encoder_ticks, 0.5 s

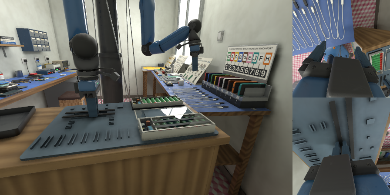R joints 3 2 93 0 -95 107, 452 -237 890, 0 0 -100, -94 34 0, 11. L joints 26 -6 123 0 -109 15, 380 360 1007, 13 6 -99, 65 -76 4, 94. Torso joints 816. Base. Camera 926 -296 1102, -81 48 -33, 51 86 1
2085,2075,3109,2048,962,3261,11,2343,1983,3449,2052,808,2218,94,816,0,0,2048

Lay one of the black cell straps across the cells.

2031,2083,3164,2049,898,3316,0,2344,1983,3448,2052,808,2218,94,816,0,0,2048
